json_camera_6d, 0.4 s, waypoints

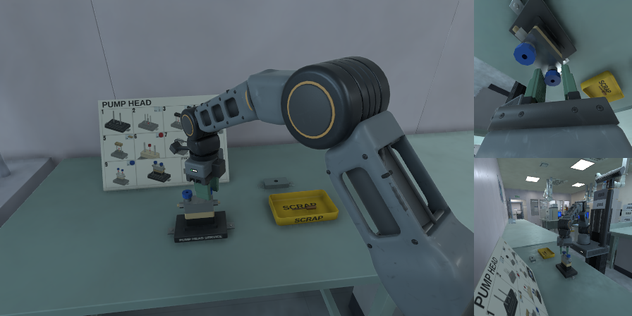R -75 82 699, 2 87 49, 42 -45 79, 30. Base. Camera 544, -2 -87 -49
{"arm": {"position": [-0.075, 0.082, 0.699], "rotation": [-0.908, -0.192, 0.374, 0.420, -0.455, 0.785], "gripper": 0.030}, "base": [0.000, 0.000, 0.000]}

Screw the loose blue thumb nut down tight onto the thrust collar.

{"arm": {"position": [-0.076, 0.081, 0.698], "rotation": [-0.892, 0.235, -0.386, -0.452, -0.436, 0.778], "gripper": 0.030}, "base": [0.000, 0.000, 0.000]}
